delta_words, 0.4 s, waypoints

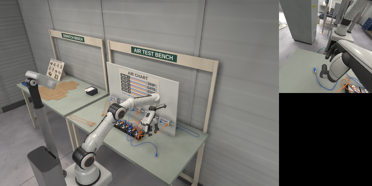R 89 1026 1228, 25 93 -28, -74 -1 -68, 14, tips 24 42 155, 25 91 156, 9 61 106, -14 57 94, -30 56 85. Base. Camera 2063, -1 46 89, 100 2 0

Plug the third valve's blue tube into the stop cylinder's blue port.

R right 18 down 90 near 9 cw 27 close 1t499500500i500500500m500500500r500500500l501500500 B500500500
